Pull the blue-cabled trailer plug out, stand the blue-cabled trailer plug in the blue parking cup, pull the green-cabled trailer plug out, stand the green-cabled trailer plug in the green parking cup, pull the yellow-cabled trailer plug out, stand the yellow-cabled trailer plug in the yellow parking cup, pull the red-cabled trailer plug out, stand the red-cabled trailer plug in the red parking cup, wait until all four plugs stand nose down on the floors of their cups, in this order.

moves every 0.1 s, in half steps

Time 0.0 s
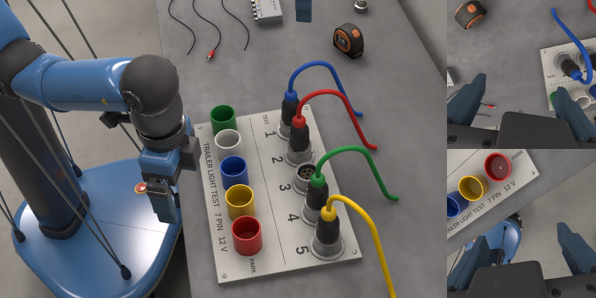C549 R463687391500600500473500404094e401653434 L524674490500600500474500404094e456634527

hold
B502498500
B508494500
B516490500
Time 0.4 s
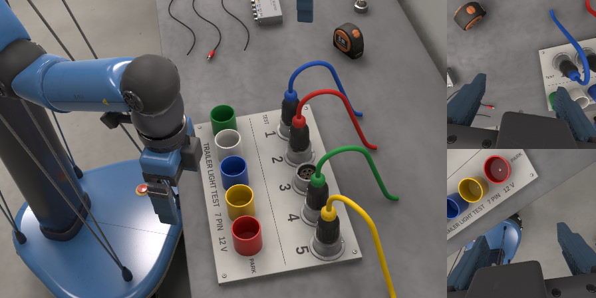C549 R465686389500600500474500404094e402653433 L525674488500600500474500404094e457634526

B521486500
B523484500
B523484499
B520487499
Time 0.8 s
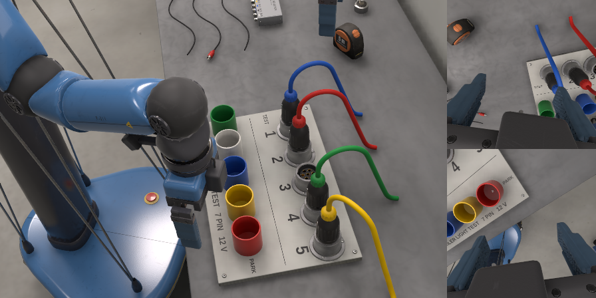C549 R474687378500600500473500404094e410653424 L534675477500600500473500404094e465634517

B513492500
B505497500
hold
hold
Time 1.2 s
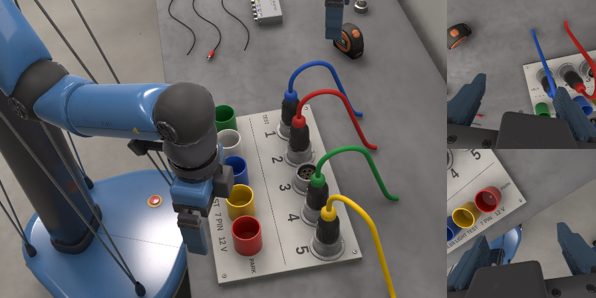C549 R475687377500600500473500404094e413653420 L535674476500600500473500404094e468634514

hold
hold
hold
R503502497
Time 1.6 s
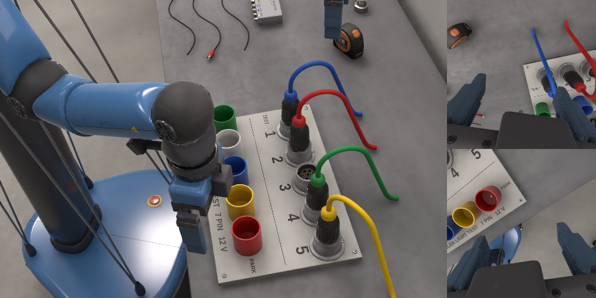C549 R475687377500600500473500404094e412653421 L536675475500600500473500404094e467634514

hold
hold
hold
R507496522500494494460 L495498523498500496500
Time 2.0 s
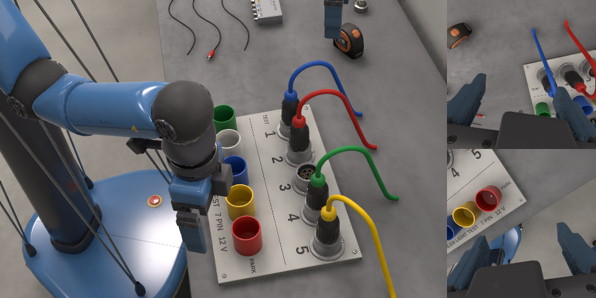C549 R475687378500600500474500403094e413653420 L535674476501600500473500404094e468634514

R516496545499488489500 L497500545498500493500
R523496570498484485500 L493502570497500489500
R530492589499480480500 L490500588496500486500
R532490596499476477500 L489500598495500485500
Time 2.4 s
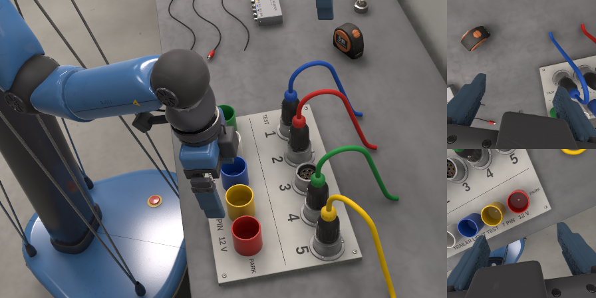C549 R481685394513599500488501401094e408656428 L534674493510599497473500404094e460643523

R530490598499476477500 L489498598495500485500
R532490599500476476500 L489498593498500485500
R534492596500476476500 L491500584499500486500
R534492593499478477500 L495500563498500490500
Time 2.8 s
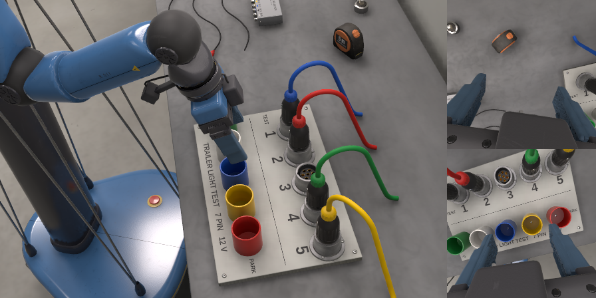C549 R488684416530595503507501400066e401659435 L532674513521598494473500404094e451651534

R533492595499480480500 L496500543498500493500
R529492596501488487500 L497500521
R527492595
R529492596 L500500500
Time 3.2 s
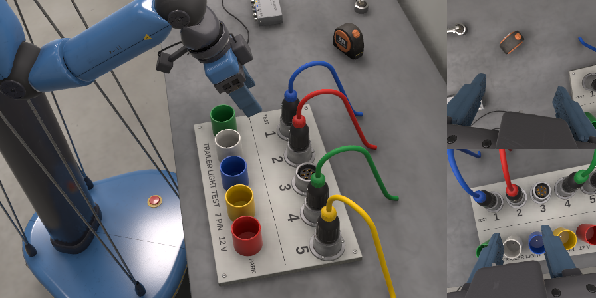C549 R495682438537593504514499401054e399659440 L531674517523597494473500404094e448653537

R530496595
R532514586
R538534575
R536556549
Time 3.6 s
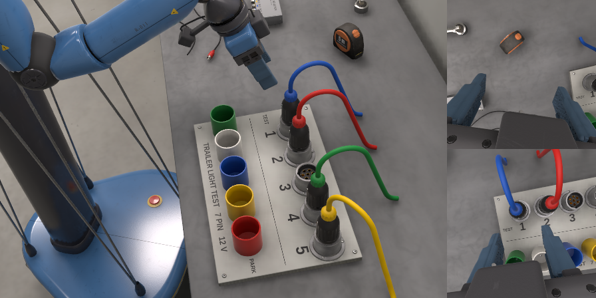C549 R503687456537593504514499401054e405658444 L531674517523597494473500404094e448652537

R534570522
R526562507
R517542502
R507520498
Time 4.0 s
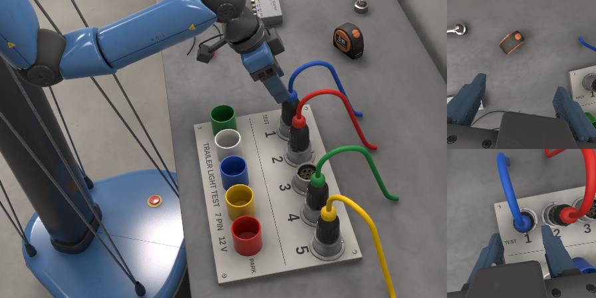C549 R508699458537593505514500401054e408657445 L531674517523597494473500404094e448652537

R501506499
hold
hold
L500500500
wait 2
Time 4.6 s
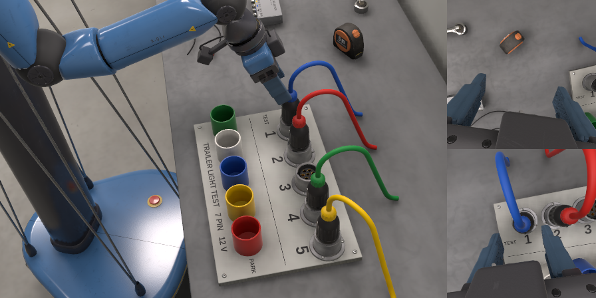C549 R508699458537593505514500401054e408657445 L531674517523597494473500404094e448652537

R500498497
hold
hold
hold
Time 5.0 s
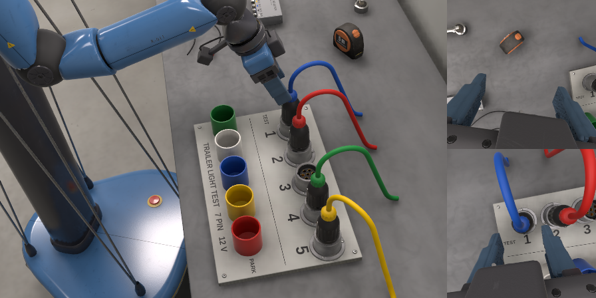C549 R508699457537593505514500401054e408657445 L531674517523597494473500404094e448652537

R507520501
R516540501
R517544499
R516540501
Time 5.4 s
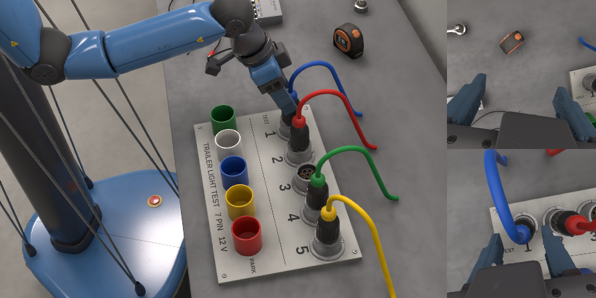C549 R511707457537593505514500401054e409656445 L531674517523597494473500404094e448652537

R514536502
R511528502
R504516501
hold
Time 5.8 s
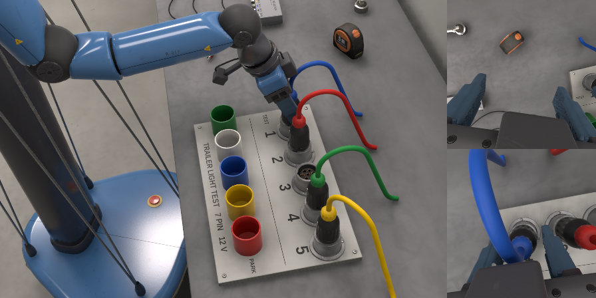C549 R513712458537593505514500401054e412656445 L531674517523597494473500404094e448652537

hold
R500500500500500500460
R500500500500500500460
R500498500500500500460
R500498500500500500460
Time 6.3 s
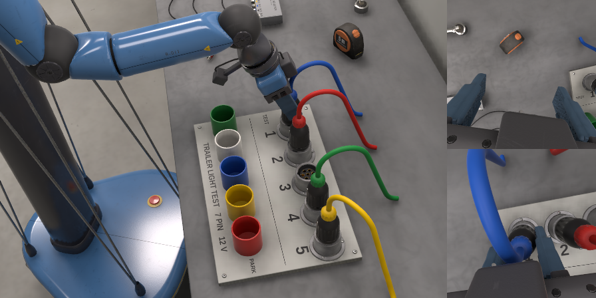C549 R513712458537593505514500401037e412656445 L531674517523597494473500404094e448652537

R500500500500500500490
R500500500500500500490
R500500500500500500490
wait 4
R490492499501500499500
R486484498
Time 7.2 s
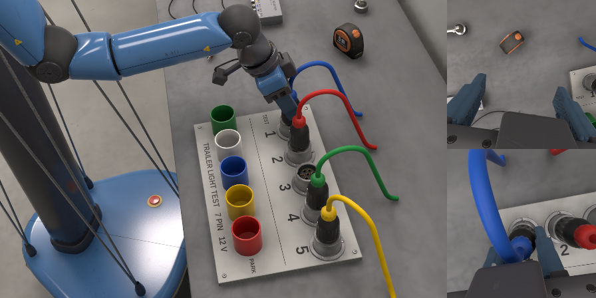C549 R513712458538592505514500401037e411656445 L532674517523597494473500404094e448653537

R500482500500498503500
R513480504500498506500
R501480501500500497500
R487482499501500490500
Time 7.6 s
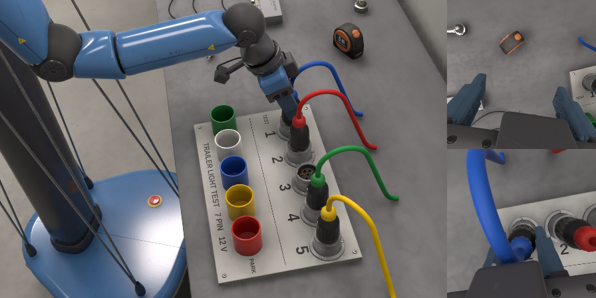C549 R513712458536593505514500401037e412656445 L531674517523597494473500404094e448653537

R499480501500500497500
R511480502499500504500
R500480500499500499500
R486482498501500490500
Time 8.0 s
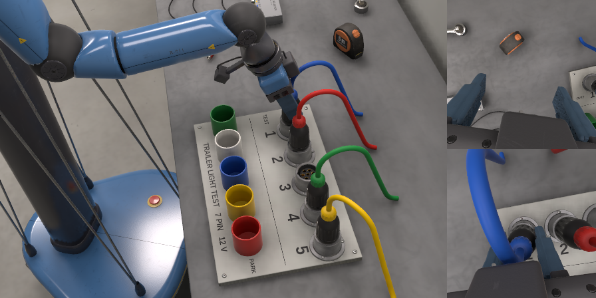C549 R513712458535593505514500401037e413655445 L532674517523597494473500404094e448652537

R499480501501500496500
R511480502499500504500
R500480500499500499500
R486482498501500490500
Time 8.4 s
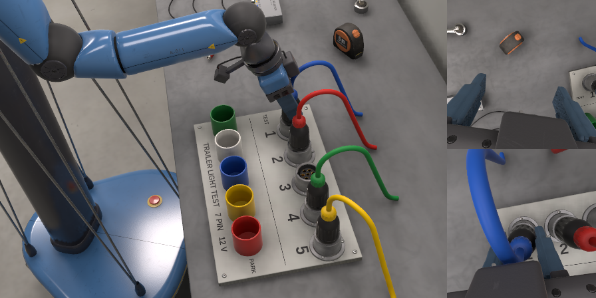C549 R513712458535593505514500401037e413655445 L532674517523597494473500404094e448652537

R499480501501500496500
R511480502499500504500
R500480500500500497500
R486482498501500490500
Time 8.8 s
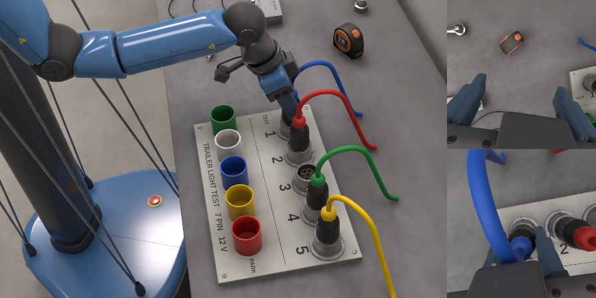C549 R513712458536593505514500401037e412655445 L532674517523597494473500404094e448652537

R499480501498500496500
R511480502499500504500
R500480500500500497500
R486482498501500490500
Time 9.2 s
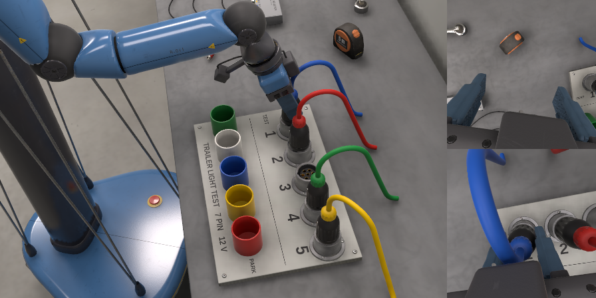C549 R513712458536593505514500401037e412655445 L532674517523597494473500404094e448652537

R499480501501500496500
R511480502499500504500
R500480500499500499500
R486482498501500490500
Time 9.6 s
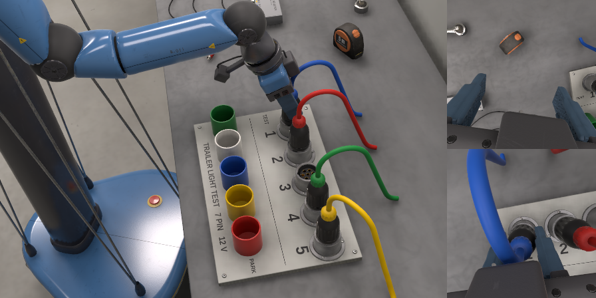C549 R513712458535593505514500401037e413655445 L532674516523597494473500404094e448652537

R499480501500500494500
R511480502499500504500
R500480500500500497500
R486482498501500490500
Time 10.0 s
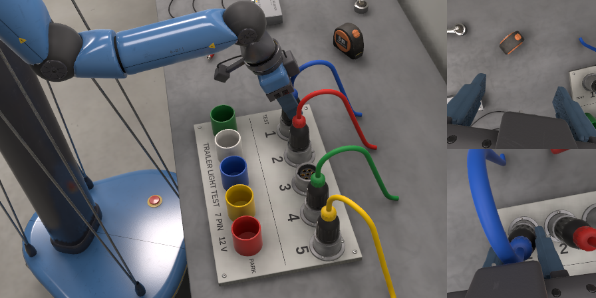C549 R513711458536593505514500401037e413655445 L532674517523597494473500404094e448653537

R490480499
R499480501499500501500
R501480501
hold
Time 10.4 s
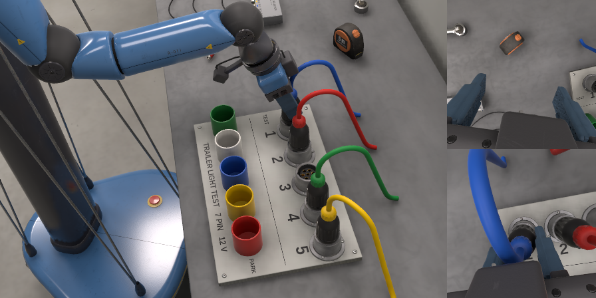C549 R513711458536593505514500401037e412656445 L532675517523597494473500404094e448652537

hold
hold
R507480501499500499500
R511480502500500500500
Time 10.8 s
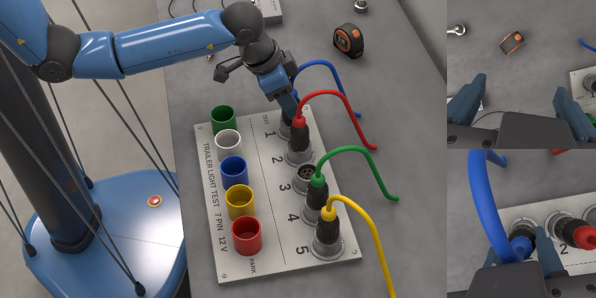C549 R513711458535594505514500401037e413655445 L532674517523597494473500404094e448652537

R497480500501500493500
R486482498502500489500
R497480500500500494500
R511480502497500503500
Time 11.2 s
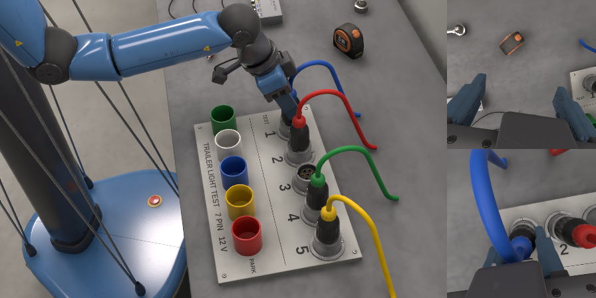C549 R513711458537593506514500401037e411656445 L532675517523597494473500404094e448652537

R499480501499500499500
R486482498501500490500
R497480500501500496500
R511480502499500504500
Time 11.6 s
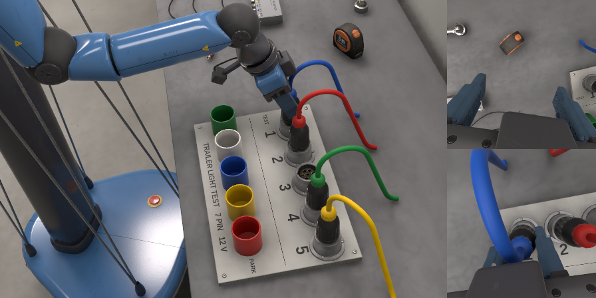C549 R513711458537593506514501401037e411656445 L532675517523597494473500404094e448652537

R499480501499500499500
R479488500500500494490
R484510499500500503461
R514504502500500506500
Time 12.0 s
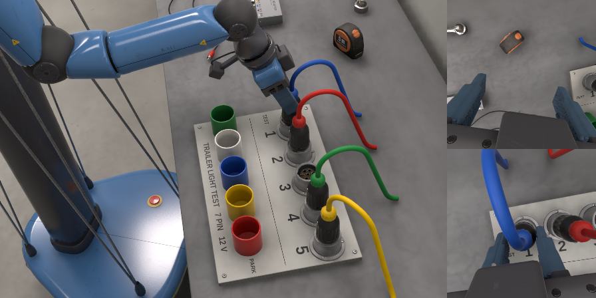C549 R513708458538592505514500401036e411656445 L531674517523597494473500404094e448652537

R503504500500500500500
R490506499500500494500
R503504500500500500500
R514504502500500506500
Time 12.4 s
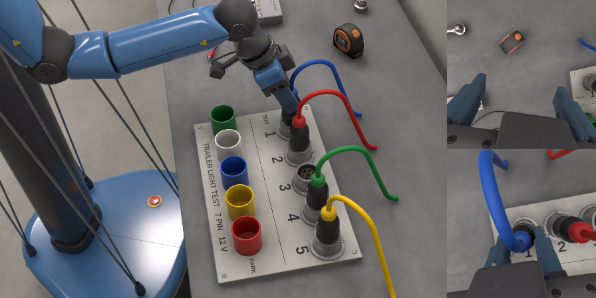C549 R513708458537593505514500401035e411656445 L531674517523597494473500404094e448652537

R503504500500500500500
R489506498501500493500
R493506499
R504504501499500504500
